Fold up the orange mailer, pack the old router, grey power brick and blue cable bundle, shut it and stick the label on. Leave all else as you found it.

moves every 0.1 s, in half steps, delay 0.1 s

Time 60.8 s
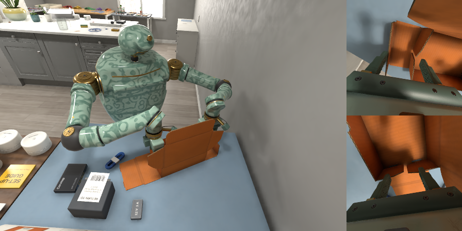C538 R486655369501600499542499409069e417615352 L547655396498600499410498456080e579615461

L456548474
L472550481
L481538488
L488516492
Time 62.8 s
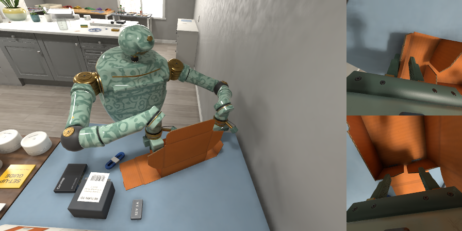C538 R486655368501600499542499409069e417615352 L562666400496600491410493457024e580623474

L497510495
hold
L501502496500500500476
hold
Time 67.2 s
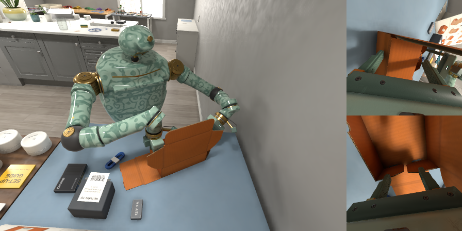C538 R486655368501600499542499409069e417615352 L539648384439565455441424471097e576636476

L510520503499500502500
L511518504499500502474
L510514501
L506512500503500497492
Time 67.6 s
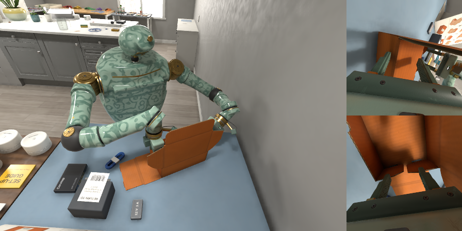C538 R487655368501600499542499409069e417615352 L540650384438563454442423473062e575637478

L501512498508498481500
L497514495513498464496
L497514495515496457500e504476466
L499516496516494455494
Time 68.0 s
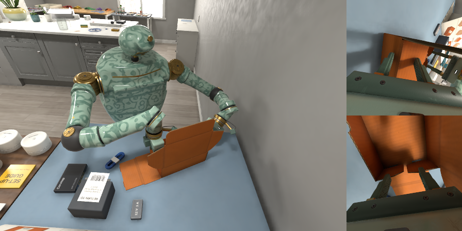C538 R487655369501600499542499409069e417615352 L541653384447573457433432468050e576635476

L501518498512494454500
L503518499509494450496
L503520499507494450500
L501524498505494449497
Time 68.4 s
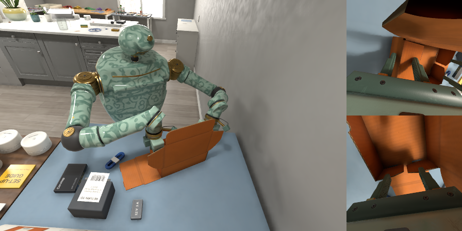C538 R487655368501600499542499409069e417615352 L541656384476590463417461460040e576630469

L503528497500496452500
L503534497494498458496
L507542498488498465500
L509542499484498472494
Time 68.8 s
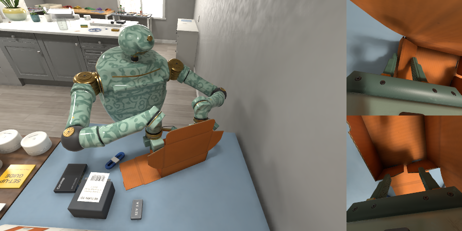C538 R487655368502600500542499409069e417615352 L541661384509592462410491457034e575630463

L510530501488498484500
L513522504495500494491
L516514503
L514508502502500501490
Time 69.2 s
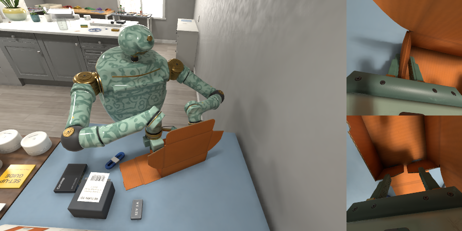C538 R486655368502600499542499409069e417615352 L542667385521586454410499457020e574634465

L512506502503500499489
hold
hold
hold
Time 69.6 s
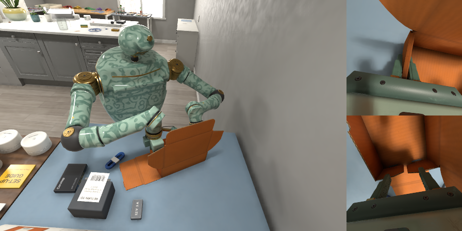C538 R486655368502600499542499409069e417615352 L543668385521586454410499457011e574635467

hold
hold
hold
hold
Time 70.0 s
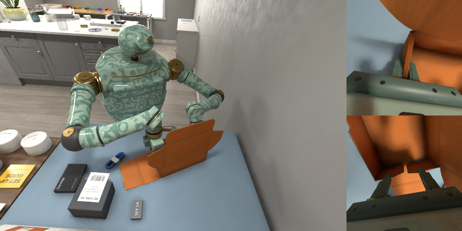C538 R486655368501600499542499409069e417615352 L543668385521586454410499457010e574635467

hold
hold
hold
hold
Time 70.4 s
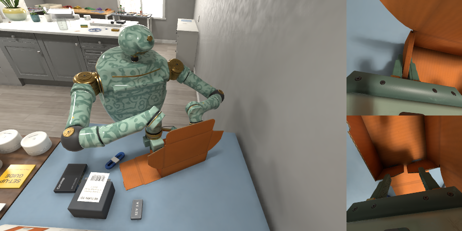C538 R486655368501600499542499409069e417615352 L543668385521586454410500457010e574635467

hold
hold
L503512499
L501522496
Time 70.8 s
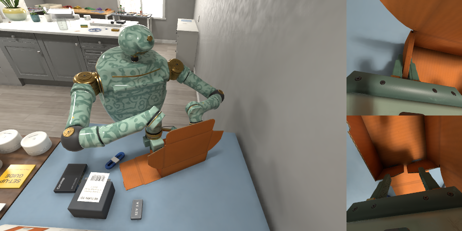C538 R486655368501600499542499409069e417615352 L543668385522586454410500457009e574635467

L501530498
L501532498
L501532498
hold
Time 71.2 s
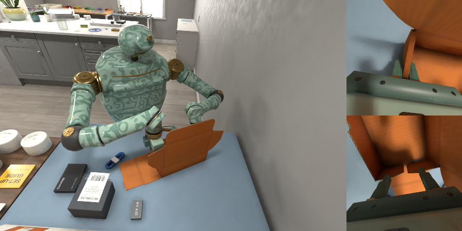C538 R486655368501600499542499409069e417615352 L543669385522586455410500456010e573635467

hold
hold
R499508496 L502520494498500499497
R499492496501502503495 L501518496
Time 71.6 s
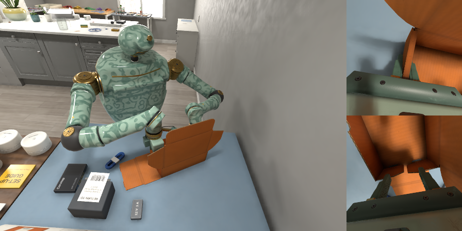C538 R486655368501600500542499409069e417615352 L543670385522587456410500456010e573635466

R490480491500514500500 L502518494498500499500
R481472488499528497486
R467476479497546497500
R458486472497558497488e449478490
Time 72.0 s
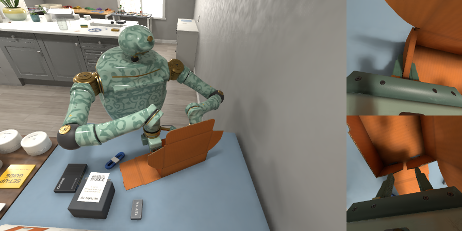C538 R484651367501600499533499406051e414611351 L543670386522587457410500456009e574635466

R453490471495564494500
R454492471495564494491
R454494471495564494500
R454498473499564496505
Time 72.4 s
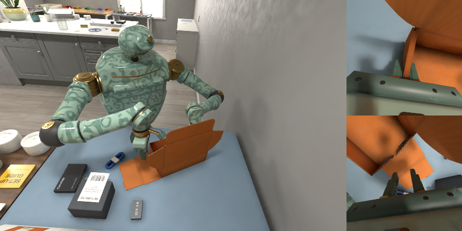C538 R475648362504600495489495401030e403606349 L543670386522587456410500456009e574635466

R457508476501564496500
R463518478503564497518e459500504
R467532484507564498500e465512504
R471544487513564500523
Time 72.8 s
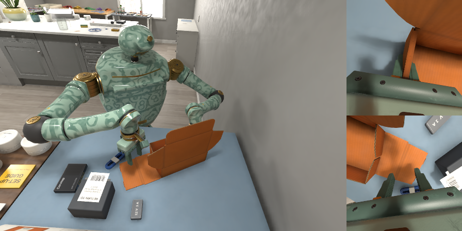C538 R466649357505600493446496416053e392603350 L543670386522587456410500456009e574635466

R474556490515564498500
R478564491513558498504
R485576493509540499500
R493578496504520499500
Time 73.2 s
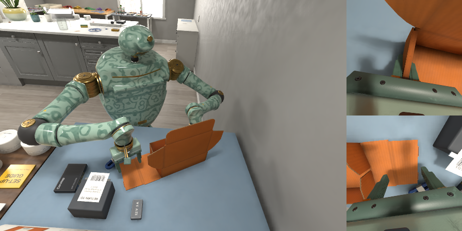C538 R460660355504600500414504449080e385608351 L543670386522587456410500456009e574635466

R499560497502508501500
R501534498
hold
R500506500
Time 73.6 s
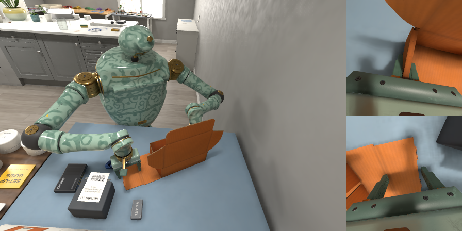C538 R459672355504600502409505458080e384614352 L543670386522587456410500456009e574635466

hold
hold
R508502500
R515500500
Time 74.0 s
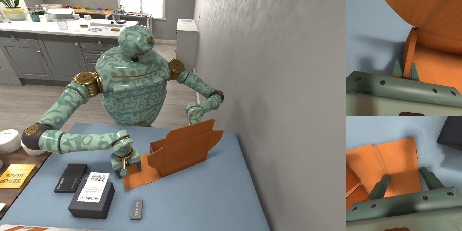C538 R459672355504600501410504458080e384614352 L543670386522587456410500456009e574635466

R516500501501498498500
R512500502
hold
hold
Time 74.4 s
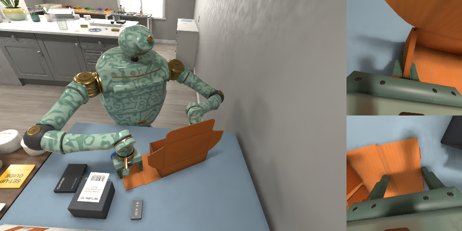C538 R460672355504600501410504457081e386614351 L543670385522587457410500456009e574635466

R508500500
R508500502
R510496503
R510492503
R510486503
R510484503
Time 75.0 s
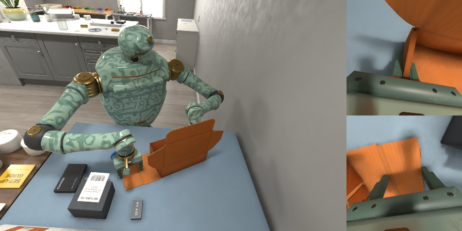C538 R461672355503600501410504457082e387614351 L543670385522587457410500456009e574635466

R511482504
R513480504
R517472505
R522464509
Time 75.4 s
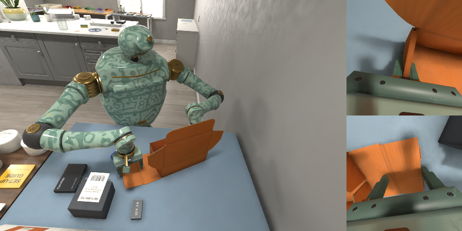C538 R461668355503600501410503457082e387612351 L543670385522587457410500456009e574635466

R531462514
R539464516
R546468520
R554476523
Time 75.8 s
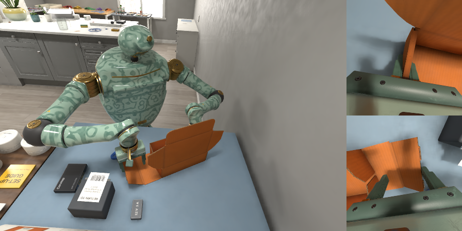C538 R465660357502600501410502457082e392606350 L543670385522587457410500456009e574635466

R559488525
R561500525e550510501
R561514525
R559526525
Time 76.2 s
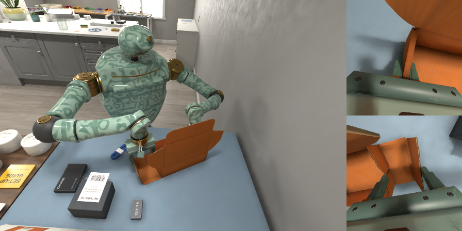C538 R475654362502600500410502457081e403602349 L543670385522587457410500456009e573635466

R554540523
R545548518
R532550512
R523538507
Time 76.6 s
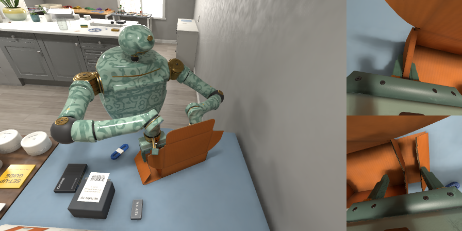C538 R486659367502600501410502457080e414605351 L543670385521587457410500456009e573635466

R515516505
R504502499
R490484493
R477466487501500498496
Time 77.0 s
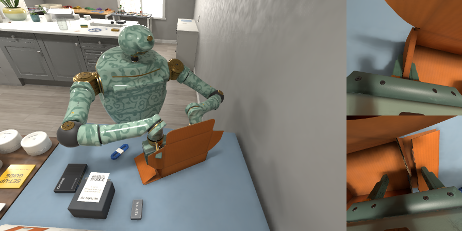C538 R489663368504600502410504457080e416608351 L543670385522587457410500456009e573635466

R463458478
R449460470499500497490
R433468460497500497500e423488493
R424476454495500496494e411496498
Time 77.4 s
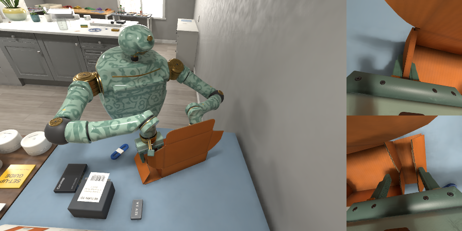C538 R481655364506600501410506457069e407603350 L543670385522587457410500456009e573635466

R430484455495500496500e415500503
R442492463495500496500
R463516476
R486540485498500499477
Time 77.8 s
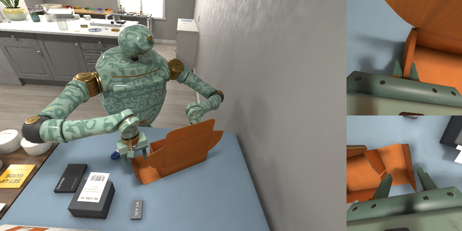C538 R467651356509600497410507457063e390603350 L543670385522587457410500456009e573635466

R506558494
R516564501500502500484
R518556503
R516542503
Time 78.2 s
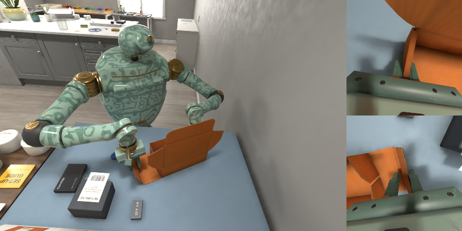C538 R466662355510599496410507457024e389610351 L543670385522587457410500456009e573635466

R510522501
R504508499
hold
R501502498500500500476
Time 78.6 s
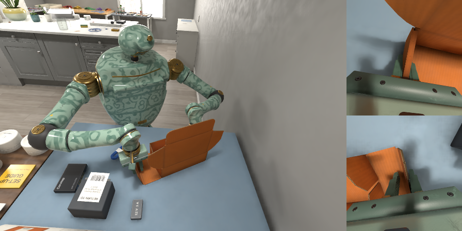C538 R468667355510599496410507457024e391613351 L543670385522587457410500456009e573635466

hold
hold
hold
hold
hold
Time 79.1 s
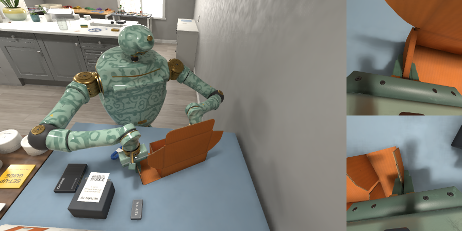C538 R469667355510599497410508457002e391613351 L543670385521587457410500456009e573635466

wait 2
R504484499498500506500
R508466500495500511500
R519450506493500515500
R528446511493500515500
